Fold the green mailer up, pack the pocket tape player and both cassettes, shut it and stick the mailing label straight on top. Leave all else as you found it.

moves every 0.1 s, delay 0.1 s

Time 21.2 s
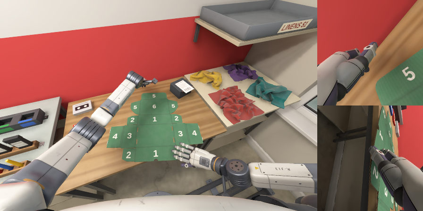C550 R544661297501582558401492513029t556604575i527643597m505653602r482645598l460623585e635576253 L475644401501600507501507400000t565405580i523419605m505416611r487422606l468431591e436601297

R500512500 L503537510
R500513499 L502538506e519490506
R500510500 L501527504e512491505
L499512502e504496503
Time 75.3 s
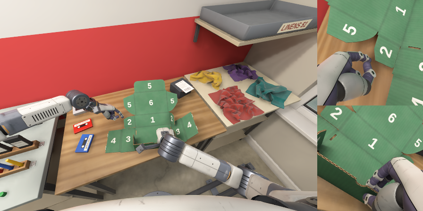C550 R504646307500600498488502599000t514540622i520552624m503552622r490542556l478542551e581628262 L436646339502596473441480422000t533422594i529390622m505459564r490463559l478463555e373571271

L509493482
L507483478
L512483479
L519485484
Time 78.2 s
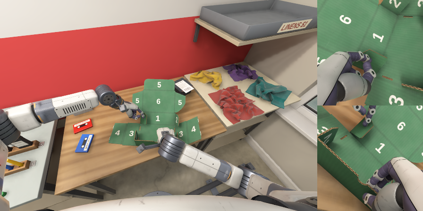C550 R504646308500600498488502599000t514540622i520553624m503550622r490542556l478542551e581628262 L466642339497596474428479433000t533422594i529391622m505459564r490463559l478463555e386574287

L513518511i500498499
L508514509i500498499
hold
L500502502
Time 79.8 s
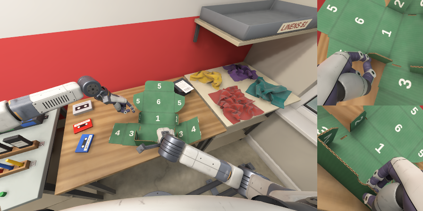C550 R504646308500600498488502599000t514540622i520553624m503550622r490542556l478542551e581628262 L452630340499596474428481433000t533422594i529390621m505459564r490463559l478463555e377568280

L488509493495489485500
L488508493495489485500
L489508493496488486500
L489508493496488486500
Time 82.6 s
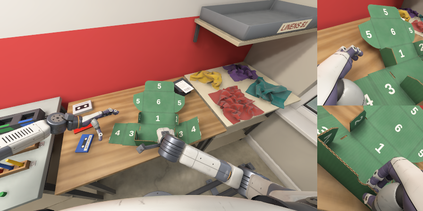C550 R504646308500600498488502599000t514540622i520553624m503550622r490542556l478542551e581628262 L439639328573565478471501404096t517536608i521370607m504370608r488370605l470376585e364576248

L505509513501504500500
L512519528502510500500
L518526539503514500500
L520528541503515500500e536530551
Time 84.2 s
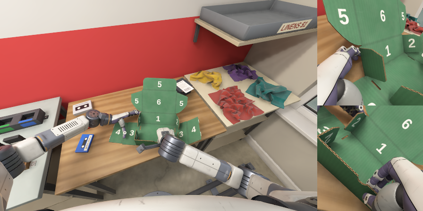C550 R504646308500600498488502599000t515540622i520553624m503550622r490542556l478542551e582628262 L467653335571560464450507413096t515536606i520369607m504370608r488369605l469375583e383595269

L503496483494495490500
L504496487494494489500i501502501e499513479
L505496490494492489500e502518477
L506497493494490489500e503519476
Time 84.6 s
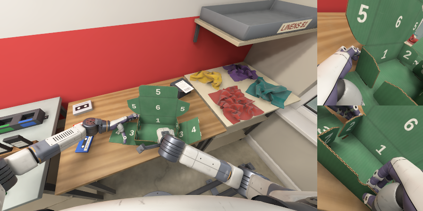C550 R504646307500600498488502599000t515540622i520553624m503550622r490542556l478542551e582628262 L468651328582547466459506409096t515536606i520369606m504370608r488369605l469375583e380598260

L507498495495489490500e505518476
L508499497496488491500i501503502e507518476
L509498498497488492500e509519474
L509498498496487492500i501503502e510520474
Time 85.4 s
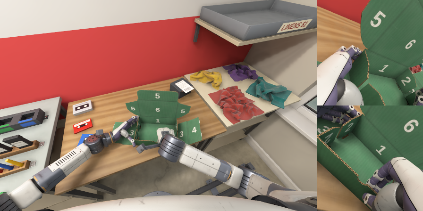C550 R504646307500600498488502599000t515540622i520553624m503550622r490542556l478542551e581628262 L475647326597522493493500400096t515536606i521370607m504370608r488369605l469374583e386613239

L502508500l500501501
L502510501
L502509501
hold
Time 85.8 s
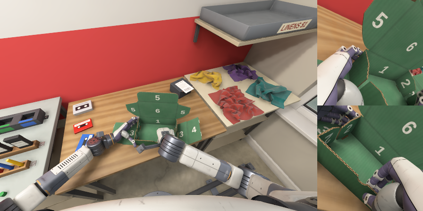C550 R504646308500600498488502599000t515540622i520553624m503550622r490542556l478542551e582628262 L475649326598521494494502400096t516537606i522371607m504370608r488369605l470375583e389616237

Lt498500500
hold
Lt497499500i499502501
Lt498499501i499501501r500506505l501504505
Lt499496503i499502502m500501501
Lt499494505i499503502m500502501
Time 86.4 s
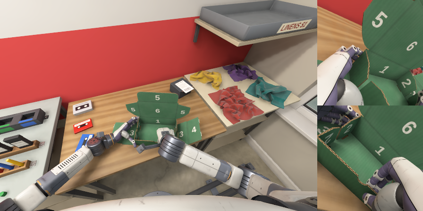C550 R504646308500600498488502599000t515540622i520553624m503550622r490542556l478542551e582628262 L475649326597522495494502400096t516537606i522371607m504370608r488372607l470376585e389616237

L503507500t500495504
Lm500501501r500502501
hold
Lt499496503i499502502m500501501l500503503
Li499503502
Lt499496503l500503503
Li499504502m500502501
hold
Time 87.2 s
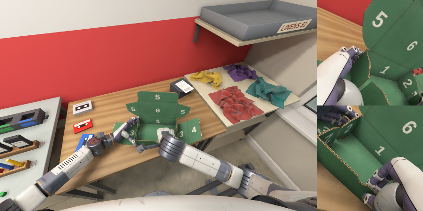C550 R504646308500600498488502599000t515540622i520553624m503550622r490542556l478542551e582628262 L475649327597522496495503400096t516535608i522372608m504372609r488374609l471378587e390617237

Rt504528487
R499508499t502514495i501492497m501495498 Li500502502
R499505499t500499500i500501500m500501500
R499500499t500498500i499502500m500502500
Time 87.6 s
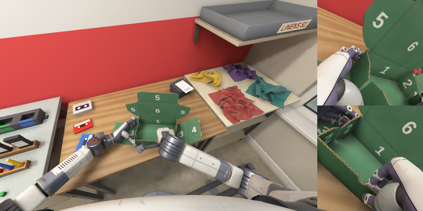C550 R504646308500600498488502599000t515540623i520553625m503550622r490542556l478542551e582628262 L475649327597522496495503400096t516535608i522373608m504372610r488375609l471378587e390617237

R499494500t500496500i499504500m499504500 Lm500501501
R501482501t500488500i500512500m499513501r500499502l500499502e497497511
R503470503500499500500t500485501i501515500m500518502r500499504l500499503 Lt499496503i500503502m500502502
R511468506501494501500i503513500m501515502r500497505l501497504 Lr500502501l499502503
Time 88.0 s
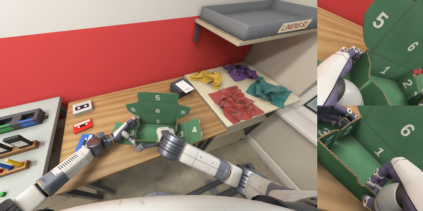C550 R504643307501600497488503599007t515535623i520559625m503556622r490542556l478541551e581627264 L475649326597522496495503400096t515534608i522372609m504372610r488375609l471379588e390617236

R522471509504488502500m502508502r500499506l501499505 Lt499497502
R531476512506483503500i503502501m503502501 Lt500498501
R534478515506481503500m502501501r500501503l500500503 L504506498m500501500
R533480518506481503500r500500502 Li499501501
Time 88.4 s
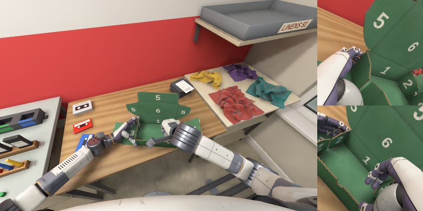C550 R512630311498600502473498596033t515523624i523571625m505571625r490540563l479539557e591622267 L475649326597522496495503400096t515534609i522373610m504373611r488376610l472379588e390617236

R533480520507481503500r500500502l500500502 Lt500499501
R535482516507481503500 Lm500499500
R538484509506481504500 Lr499500500
R537490501506481505500m501500500 Li500501500l499502503
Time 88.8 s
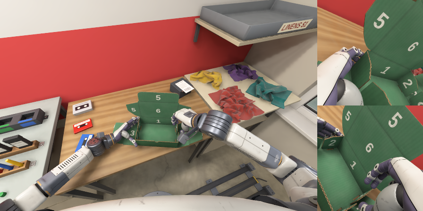C550 R526622318493599510448488585034t515522624i524571626m506571626r490540565l478539559e614607263 L476649326597522496495503400096t515533609i522373610m504373611r488376610l472379588e390617236

R536497497506482506500
R533502497505482507500 Lr500499500
R531505500504483507500 Ll499502502
R529506504503484507500
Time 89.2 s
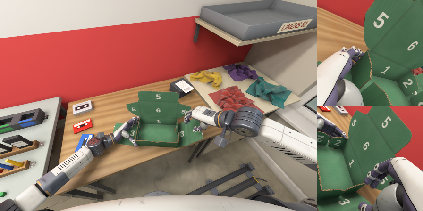C550 R540619317483597515429477567034t515522624i524571626m507571626r490540566l478539559e634582249 L476649326597522496495503400096t515533609i522373609m504372611r487376610l472380590e390617236

R526506505503487507500 Li499501501r500501500
R524505505503489506500
R523506504503489505500e502491493
R525507504504486506500e500505491 Lr500499500
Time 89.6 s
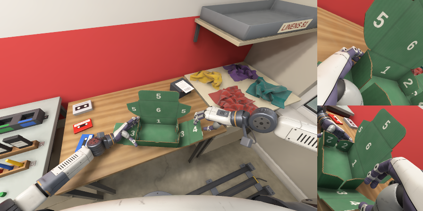C550 R551621319471595515420468551034t515522624i524571626m507571626r490540566l478539559e640564244 L476649326597522496495503400096t515534609i521372609m504372611r487376610l472381590e390617236

R527507504504484507500e498516491
R530507505505483507500
R531507505505483507500 Lr500501500
R522505503503487506500
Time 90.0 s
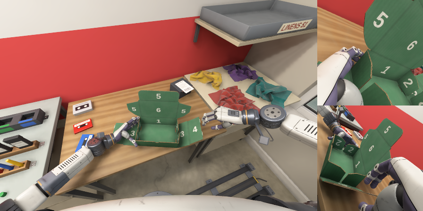C550 R562624320460591513415458531034t515522624i524571626m507571626r490540566l478539559e639569241 L476649326597522496495503400096t515534609i521372609m504372611r487375610l472381590e390617236

R510502502
Lr500499500
hold
hold
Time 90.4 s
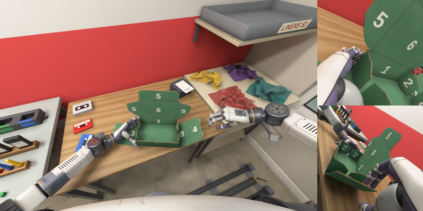C550 R567625321454588511414453520034t515522624i524571626m507571626r490540566l478539559e638575240 L476649326597522496495503400096t515534609i521372609m504372611r487376610l472381590e390617236

R500506499501497506500t500490501i500509500m500510500 Lr500501500
R501512498502495512500t500488501i500512500m500512500
R501516498502493515500
R502516498502493515500 Lr500499500
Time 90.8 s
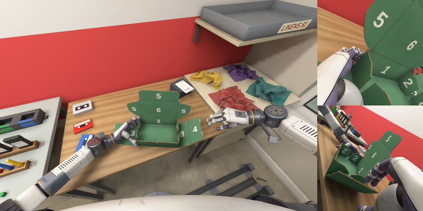C550 R567627320447584510418446517048t515515625i524578626m507579626r490540566l478539559e636581240 L476649326597522496495503400096t515534609i521372609m504372611r487376610l472381590e390617236

R501517499502493516500
R499520498502494515500
R496527499502495512500 Lr500501500
R493534500501496508500e480527511
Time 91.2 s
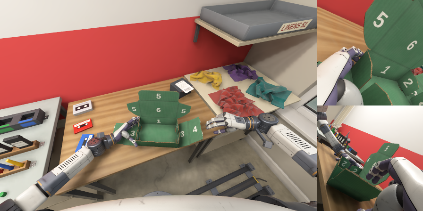C550 R567634319429570507430428507057t515511625i524583626m507583626r490540566l478539559e628597241 L476649326597522496495503400096t515534609i521372609m504372611r487375610l472381590e390617236

R482532501
R472523502500499499500 Lr500499500
R464511503
R461501503500500500500
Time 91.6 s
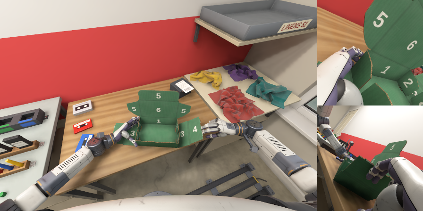C550 R559645319424565505435424504057t515510625i524583626m507583626r490540566l478539559e620606245 L476649326597523496495503400096t515534609i521372609m504372611r487376610l472381590e390617236

R463491502500500503500e492508502 Lr500501500
R469483502500500504500e495505502
R474479503500500503500e499501502
R474479502
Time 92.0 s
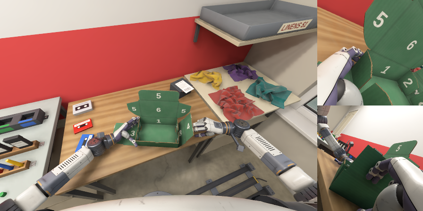C550 R545642320422563505437422504057t515510625i524583626m507583626r490540566l478539559e617610246 L476649326597522496495503400096t515534609i521372609m504372611r487376610l472381590e390617236

R474480502500501499500m499500500
R472484502500501498500
R470493502500500495500
R470502502499500492500
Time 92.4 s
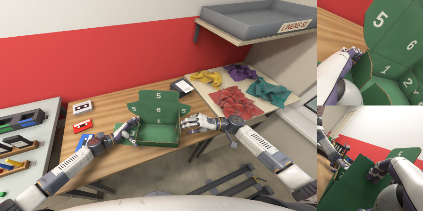C550 R534634321423563505437423504057t515510625i523583626m506583626r490540566l478539559e616610248 L476649326597522496495503400096t515534609i521372609m504372611r487376610l472381590e390617236

R473508503499500488500
R479511502499500485500i501502500m501501500e503491518
R486511501499500483500i500501499e507486519 Lr500499500
R491510501499500483500e507485518
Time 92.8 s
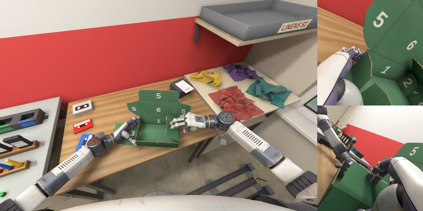C550 R523637322434575504425433505057t515510625i524583626m506581625r490540566l478539559e616609254 L476649326597522496495503400096t515534609i521372609m504372611r487376610l472381590e390617236

R494509501499500483500
R494508501499500484500m500501500
R496505501499500489500t501501499
Rt501500499i500499500
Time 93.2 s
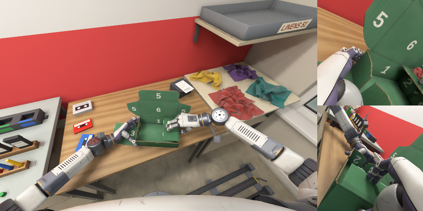C550 R521641322453588503412453505058t515510625i524583625m507583625r490540566l478539559e618603261 L476649326597522496495503400096t515534609i521372609m504372611r487375610l472381590e390617236

Rt501506500i500496501m500497500r500500499
Rt500507500m500496500r500500497l501500498
Rt500508500i500495500m500495500
R500502500500500499500m500495500r500500497l501500497
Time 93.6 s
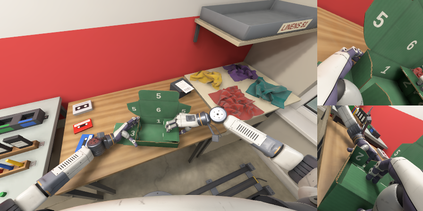C550 R521641322457590502410457506056t515511624i524581626m507583625r490540565l479539559e618602263 L476649326597522496495503400096t515534609i521372609m504372611r487375610l472381590e390617236

R502504500500500497500t500508500i500496500m500495500l500500498
R502505500500500496500i500497500
R503506500500501495500t501507500i500496500m500495500
R502507500499501492500t501506499i500496499m500495499
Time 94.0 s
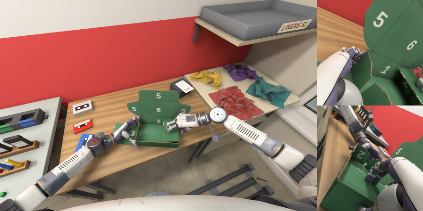C550 R522642322460591503409460506048t515515624i524577625m507579625r490540562l479539556e618602263 L476649326597522496495503400096t515534609i521372609m504372611r487375610l472381590e390617236

R501507500499500489500t501505499i500495499m499494499r500500501l500500501
R500507500499500486500t500504500i500495500m499493499 Lr500501500
R498507500499500485500t500503500
R498507501499500484500t500503500i500496500m500495499
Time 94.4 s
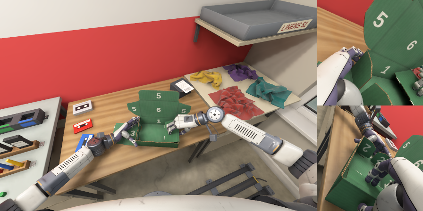C550 R522645321473596502404473506040t515520624i524574625m506576625r490540563l478539557e618600267 L476649326597522496495503400096t515534609i521372609m504372611r487375610l472381590e390617236

R498509501499500484500t500505499i500495499m500496499 Lr500499500
R498511501499500484500
R498512501499500484500
R499512501499500486500t500504500m500498501 Lr500501500
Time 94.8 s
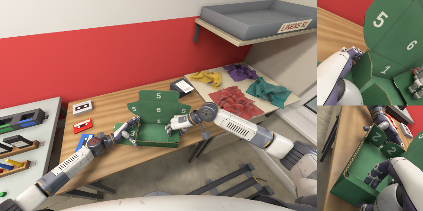C550 R522648321495600501400495507032t515523624i524570624m506570624r490540563l478539557e614599274 L476649326597522496495503400096t515534609i521372609m504372611r487375610l472381590e390617236

R500512501499500489500t500505499i499497500m500498500
R501510501499500493500t500507499i499496500m500497500r500501500l501500499
R502508500t500509499i499496500m500497500 Lr500499500
Rt500510498m500496499r500500499l500501498
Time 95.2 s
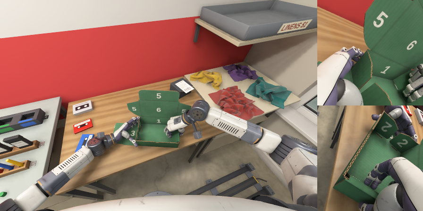C550 R523651321512599500401512507029t515524624i523567624m506568624r490541561l479539557e610600279 L476649326597522496495503400096t515534609i521372609m504372611r487376610l472381590e390617236

Rt501512498i500496499m500496499r500500499
Ri500496499m500496499r500500498l500500498 Lr500501500
Rt500508499i500498500m500499500r500501498l500501498
Rt500506499i500500501
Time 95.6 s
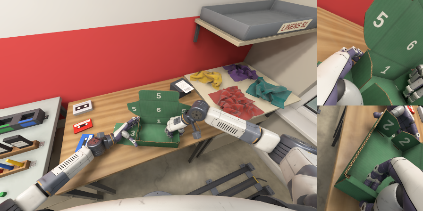C550 R523652321513599500401513506024t515526624i523564624m506564624r490543560l478540555e609600279 L476649326597522496495503400096t515534609i521372609m504372611r487375610l472381590e390617236

Rt500504500i500501501m500502501r500500498l500501498 Lr500499500
R501500500499500500500t500511498i500498500m500498500r500498499l501500499
R502496501499500498500t501519495i499493498m500494499
R503492501500500497500t502520494m500493497r500499499 Lr500501500
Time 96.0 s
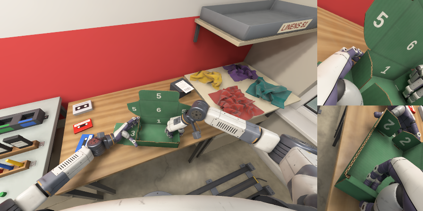C550 R523652321514599499401514506024t515526624i523565625m506565624r490543558l478541553e609600279 L476649326597522496495503400096t515534609i521372609m504372611r487375610l473381591e390617236

R504490501500500496500t502522493i499490497m500491497l500500499
R504492501t502519494i500492498m500492497r500500498l500501499 Ll499500500
R502495501500501499500t501517496i500494499m500493498
Rt501515496i500495499m500494498 Lt500500499r500496497l497494493
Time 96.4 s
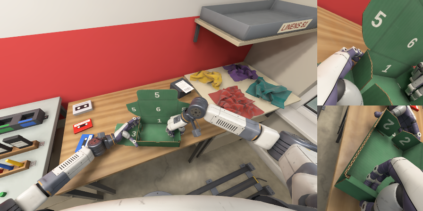C550 R524649321519598499402519506022t515527624i523564625m506564624r490544558l478541552e609599281 L476649326597522495494503400096t515533610i521373609m504372611r487376610l473383592e390617236

Rt501513497i499496499m500495499l500500499 Ll496493493
Rt501509498i500497499m500497499 Ll496493492
Rt501510498m499496499 Ll496494493
Rt502521493i499491497m499491496r500498500l500499501
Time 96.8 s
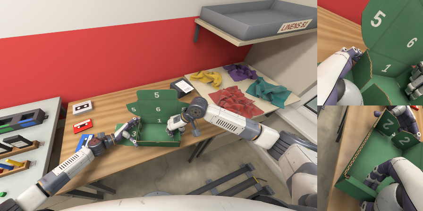C550 R524649321520598499402520506023t515526624i524564625m507564625r490544557l478542551e608599282 L477649326598521495494503400096t515533609i521372609m504372611r487372607l472380589e390617236

Rt503532488i498486495m499486494
Rt504532487l500500501
Rt504534486i498485495m499484493r500499499 Li501503502
R501500501t504535486 Ll496496495
